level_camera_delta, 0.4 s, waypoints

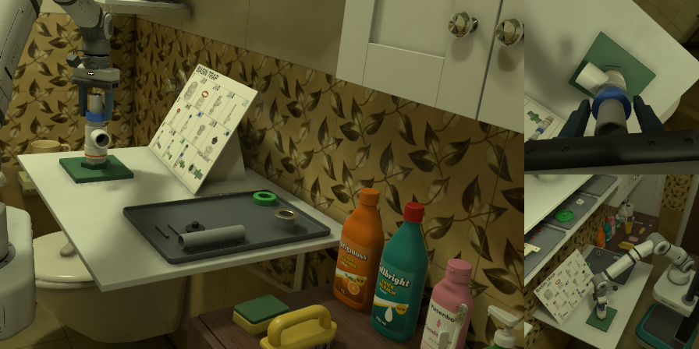R -397 368 1488, 0 100 0, -96 0 30, 61. Base. Camera 525, 3 31 95, 100 -9 0

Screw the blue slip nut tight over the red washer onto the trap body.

R500500500500500500479 B500500500
